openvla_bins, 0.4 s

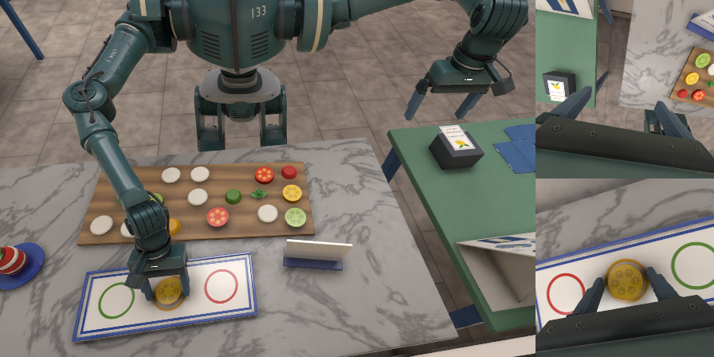R -229 260 663, 3 87 50, -99 9 -9, 73. L 378 -147 652, -3 58 82, -100 4 -6, 110. Base. Camera 1585, 3 -58 -82

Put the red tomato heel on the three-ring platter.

144 86 124 130 124 121 170 128 128 128 128 128 128 255 128 128 128
